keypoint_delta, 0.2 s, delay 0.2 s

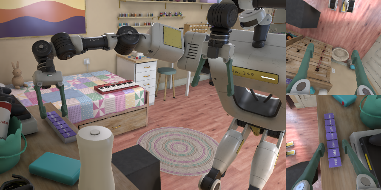R -305 401 825, 30 76 -58, -80 -14 -59, 58. L 260 291 853, 0 100 0, 76 0 -64, 124. Camera 443, 1 36 93, 100 -4 0

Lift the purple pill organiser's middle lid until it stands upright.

R501516499501499499501500499 L500500500
